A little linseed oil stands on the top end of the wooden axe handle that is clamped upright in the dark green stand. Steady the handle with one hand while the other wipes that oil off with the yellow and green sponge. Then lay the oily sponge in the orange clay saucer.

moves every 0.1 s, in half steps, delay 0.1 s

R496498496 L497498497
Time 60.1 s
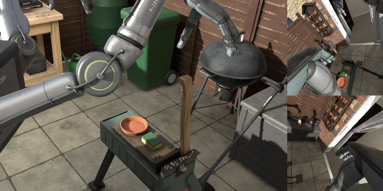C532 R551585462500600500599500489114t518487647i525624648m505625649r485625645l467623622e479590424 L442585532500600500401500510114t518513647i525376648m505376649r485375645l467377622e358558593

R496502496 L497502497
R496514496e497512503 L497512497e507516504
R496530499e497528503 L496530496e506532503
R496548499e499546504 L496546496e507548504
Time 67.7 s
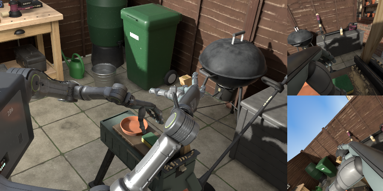C532 R533631485451517585585490551092t518487647i530654632m507540612r479672616l467623622e482688401 L526739563534590472422510438090t518498648i525390649m505391649r485390645l468392629e414720601

L499504499501498499500
hold
hold
L497498500i500499500l499500500
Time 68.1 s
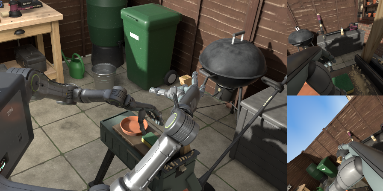C532 R533631485451517586586490551092t518487647i530654632m507540612r479672616l467623622e482688401 L526739563535590472423511437090t518498648i525390649m505391649r485390645l468392629e414722600

L497508500t500497500i500503500m500504500r500504500
L497522500t500496500i500504500
L496548499m500503500
L497566500499500499500t500496500i500501500l500497499
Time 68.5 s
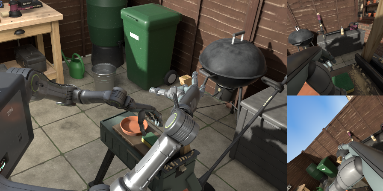C532 R533631485451517586586490551092t518487647i530654632m507540612r479672616l467623622e482688401 L526743563535590473423511437083t518495648i525394649m505394649r485393645l467395630e412724598

L496572499t500491500i500503500m500503500
L497562500t499500500i500501500m500501500
L497544497t500503500m500499500
L497526497500500500500t500505500m500498500
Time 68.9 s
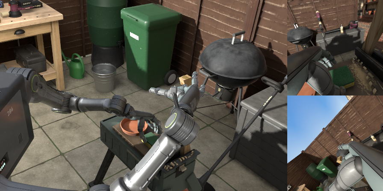C532 R533631485451517586586490551092t518487647i530654632m507540612r479672616l467623622e482688401 L526755563535589472423511437079t518492648i525395649m505395649r485393645l468393630e408732592

L497512497m500499500
hold
hold
hold
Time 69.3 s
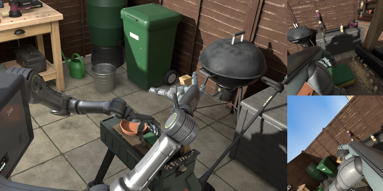C532 R533631485451517586586490551092t518487647i530654632m507540612r479672616l467623622e482688401 L526757563535589472423510437082t518494648i525395649m505394649r485393645l468393630e407733591

hold
hold
hold
L497494497
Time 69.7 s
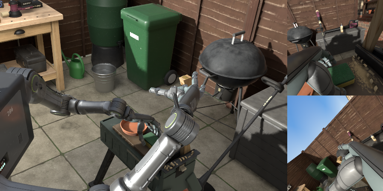C532 R533632485451517586586490551092t518487647i530654632m507540612r479672616l467623622e482688401 L526756563535589472423510437082t518494648i525395649m505394649r485393645l468393630e407733591

hold
hold
hold
Lt500499500i500501500m500501500r500501500l500501500
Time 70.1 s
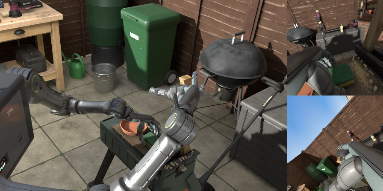C532 R533632485451517586586490551092t518487647i530654632m507540612r479672616l467623622e482688401 L526756563535589472423510437082t518494648i525395649m505394649r485393645l468393630e407733591

Lt500496500i500504500m500505500r500505500l500504500
Lt500492500i500507500m500508500r500508500l499507500
Lt500490500i500510500m500510500r500511500l499507499
Lt500489500i500511500m500511500r500511500
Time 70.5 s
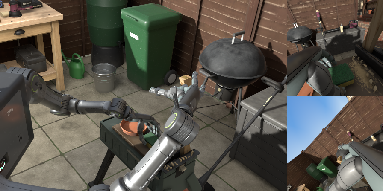C532 R533632485451517586586490551092t518487647i530654632m507540612r479672616l467623622e482688401 L526756563535589472423510437067t518487648i525402649m505402649r485401645l468403631e407733591

Lt500490500i500505500m500505500r500505500l500505499
Lt500497500i500505500m500505500r500505500
Lt500497500i500504500m500504500r500504500l500503500
Lt500496500
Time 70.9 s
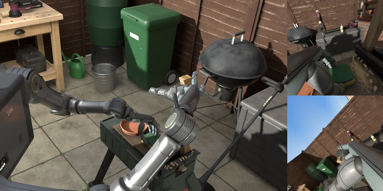C532 R533631485451517586586490551092t518487647i530654632m507540612r479672616l467623622e482688401 L526756563535589472423510437056t518482648i525409650m505409649r485408645l467407630e407733591

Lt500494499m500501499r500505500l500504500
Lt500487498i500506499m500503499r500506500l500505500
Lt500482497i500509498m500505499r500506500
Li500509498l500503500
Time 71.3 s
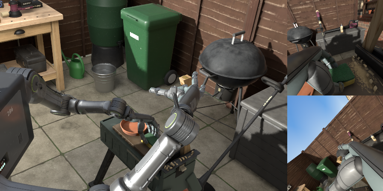C532 R533632485451517586586490551092t518487647i530654632m507540612r479672616l467623622e482688401 L526756563535589472423510437048t519477648i525412649m505410649r485412645l467412630e407733591

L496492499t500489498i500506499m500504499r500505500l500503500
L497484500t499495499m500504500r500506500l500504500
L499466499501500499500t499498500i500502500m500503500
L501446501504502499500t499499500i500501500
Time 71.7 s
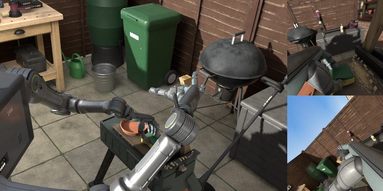C532 R533632485451517586586490551092t518487647i530654632m507540612r479672616l467623622e482688401 L526754563535589472423511437039t519473647i525417648m505414649r485416646l467416630e408731593

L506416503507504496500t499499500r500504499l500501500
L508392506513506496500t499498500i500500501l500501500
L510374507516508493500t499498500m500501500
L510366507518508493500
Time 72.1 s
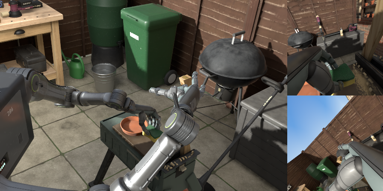C532 R533631485451517586586490551092t518487647i530654632m507540612r479672616l467623622e482688401 L527738564537590476421516440044t519477648i525415649m505414649r485418645l467417630e414721600

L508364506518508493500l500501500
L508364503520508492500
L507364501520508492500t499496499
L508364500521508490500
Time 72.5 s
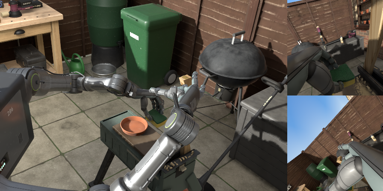C532 R533632485451517586586490551092t518487647i530654632m507540612r479672616l467623622e482688401 L529715566540590485420527446045t519477648i525415650m505414649r485418645l467418630e422704609

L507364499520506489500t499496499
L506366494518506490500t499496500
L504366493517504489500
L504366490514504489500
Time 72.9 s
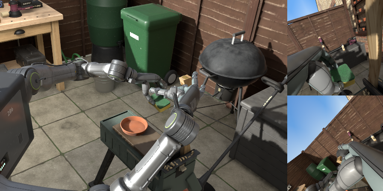C532 R533632485451517586586490551092t518487647i530654632m507540612r479672616l467623622e482688401 L531695566544589493420536452046t518478648i525415650m505414649r485418645l467418630e427691613

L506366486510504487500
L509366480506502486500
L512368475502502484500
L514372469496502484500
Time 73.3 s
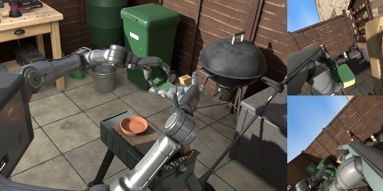C532 R533631485451517586586490551092t518487647i530654632m507540612r479672616l467623622e482688401 L533669563552586497423545456046t518479649i525415650m505414649r485418645l467418630e437675614

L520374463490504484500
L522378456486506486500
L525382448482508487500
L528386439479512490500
